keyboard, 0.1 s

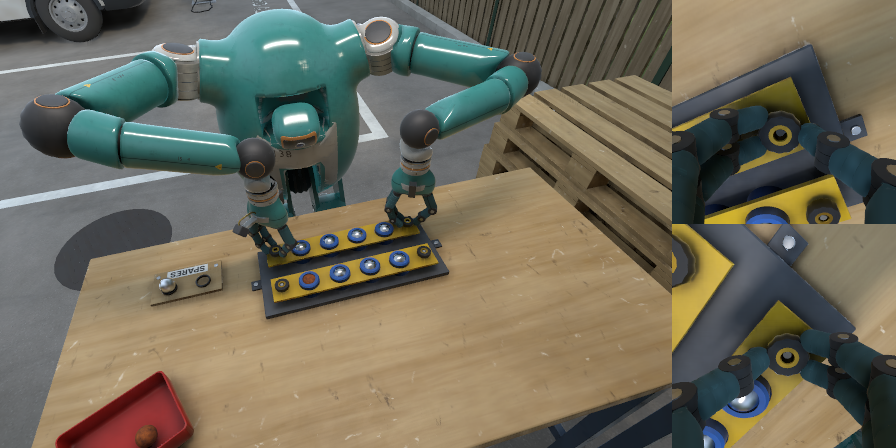R -163 587 531, -1 100 0, -85 0 53, 20, tips 0 -18 144, 12 19 146, -12 18 146. L 138 588 607, 0 100 0, 98 0 -21, 20, tips 0 18 144, 12 -19 145, -12 -19 145. Base. Camera 1493, -4 70 71, 100 5 0

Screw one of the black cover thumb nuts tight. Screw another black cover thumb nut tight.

R> s1 e11 x15 L> s1 e11 x15
